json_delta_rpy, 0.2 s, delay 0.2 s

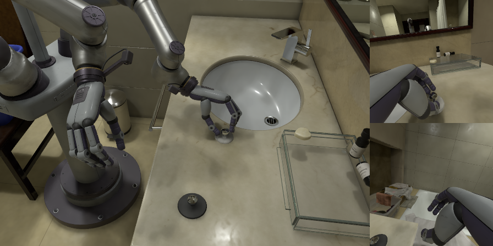R 567 -402 955, 47 -17 -87, 7 -97 23, 45, tips 17 21 137, 25 82 138, 6 83 138, -15 83 133. L 735 -103 812, 44 -36 -82, -86 -41 -29, 28, tips 17 -31 136, 25 -74 137, 6 -76 137, -14 -78 133. Camera 859 -717 1409, -28 68 -68, 93 37 -1

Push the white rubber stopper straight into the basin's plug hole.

{"left": {"grip": 0.29, "thumb": {"thumb_x": -0.2, "thumb_y": -4.3, "thumb_z": 0.0}, "index": {"index_x": 0.2, "index_y": 4.1, "index_z": 0.0}, "middle": {"middle_x": 0.0, "middle_y": 5.3, "middle_z": -0.1}, "ring": {"ring_x": 0.4, "ring_y": 4.7, "ring_z": -0.1}}}
